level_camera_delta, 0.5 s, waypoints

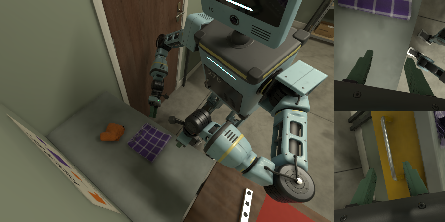R -74 876 596, -13 49 -86, -31 -84 -44, 45. L 86 684 333, -16 98 12, 59 0 80, 53. Base. Camera 1617, 2 81 59, 100 -2 0

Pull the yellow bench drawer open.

R492535436 L500500500 B500500500
